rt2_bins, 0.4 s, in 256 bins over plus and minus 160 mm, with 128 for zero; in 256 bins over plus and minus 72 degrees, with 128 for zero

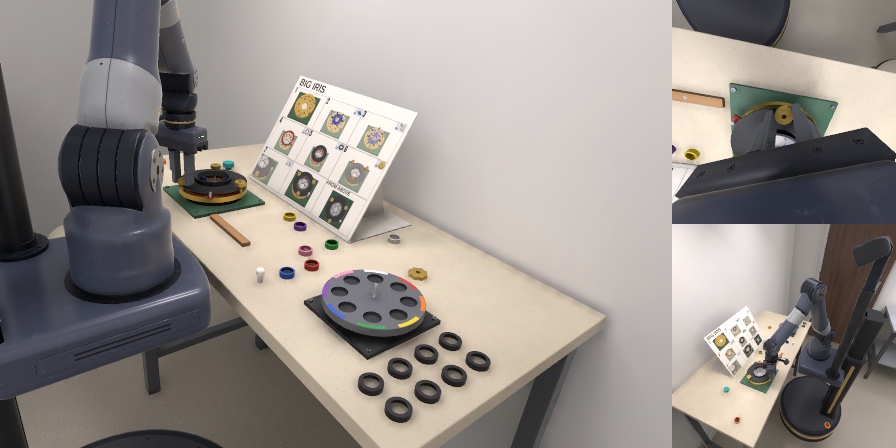R 284 323 60, 1 -1 -100, -46 89 -1, 25. Base. Camera -109 -676 468, 59 68 -43, 78 -61 9

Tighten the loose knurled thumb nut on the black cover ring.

0 128 128 128 129 128 64 254 128 128 128
